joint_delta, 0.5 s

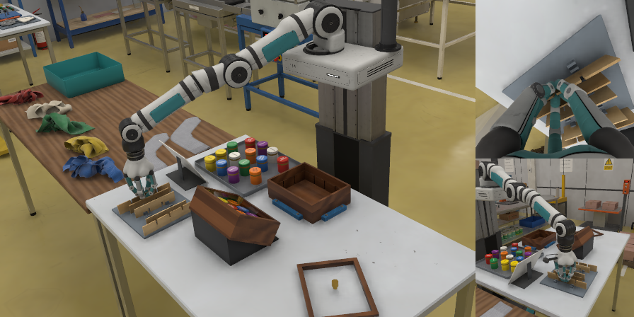R joints 22 103 11 0 66 -108, 729 -275 42, 0 0 -100, 8 100 0, 10, tips 0 -8 148, 10 -3 151, 9 13 146, -9 13 146, -10 -3 150. Torso joints 932. Base. Camera 1492 1252 1044, -54 -69 -48, -75 66 -10

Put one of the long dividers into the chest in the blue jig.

R499331739499429501490t500505496i493502494m498497498r502496498l506502494 B500500500
